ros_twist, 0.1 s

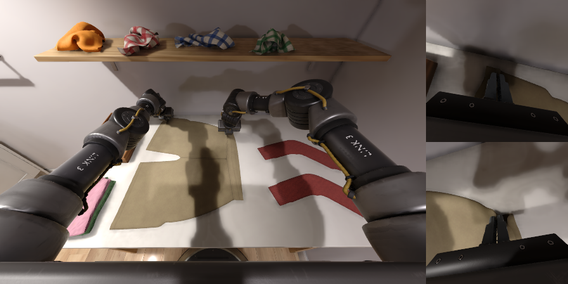R 705 -82 798, 43 0 -90, 0 -100 0, 4. L 839 283 798, 55 1 -83, 1 -100 -1, 5. Base. Head 0 48. Camera 126 0 1360, 67 0 -74, 0 -100 0

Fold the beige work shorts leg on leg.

right_twist: {linear: {x: 0.000, y: 0.006, z: -0.001}, angular: {x: 0.00, y: -0.03, z: 0.00}}
right_gripper: {position: 0.000}
left_twist: {linear: {x: 0.001, y: -0.006, z: 0.000}, angular: {x: 0.00, y: 0.00, z: 0.00}}
left_gripper: {position: 0.004}
cmd_vel: {linear: {x: 0.000, y: 0.000}, angular: {z: 0.00}}
head: {pan: 0.00, tilt: 0.00}
